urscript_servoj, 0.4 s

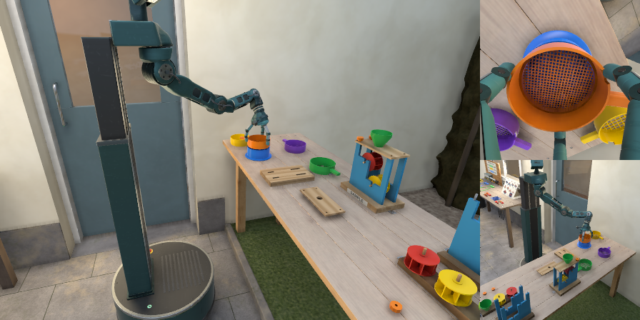R joints -28 53 46 -38 -100 -91, 597 204 105, -2 3 -100, -38 92 4, 124, tips 0 -72 154, 60 35 153, -60 35 153. Torso joints 655. Base. Camera 45 -1207 632, 27 88 -40, 96 -29 1
servoj([-0.4879, 0.9283, 0.7958, -0.6696, -1.7506, -1.5913])
rq_move(41)
set_thumb([0.000, -0.072, 0.154])
set_index([0.060, 0.035, 0.153])
set_middle([-0.060, 0.035, 0.153])
set_torso([0.655])
set_base([0.000, 0.000, 0.0000])

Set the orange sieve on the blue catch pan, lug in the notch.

servoj([-0.4879, 0.9285, 0.7573, -0.6652, -1.7206, -1.5674])
rq_move(66)
set_thumb([0.000, -0.057, 0.155])
set_index([0.047, 0.017, 0.154])
set_middle([-0.045, 0.016, 0.154])
set_base([0.000, 0.000, 0.0001])
